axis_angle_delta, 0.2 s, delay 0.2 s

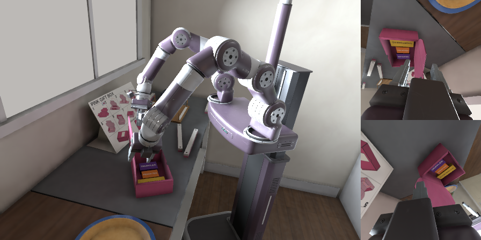R 482 -199 984, 19 44 -88, -77 62 15, 0. L 524 150 1026, 18 -44 -88, 98 0 20, 56. Base. Camera 605 858 1529, -27 -86 -44, -96 27 7

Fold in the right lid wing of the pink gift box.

right position: 3.8 -0.6 -0.4; rotation: 0.57 -0.05 -0.82 13.1
left position: 0.1 0.0 0.0
base: 0.0 0.0 0.0
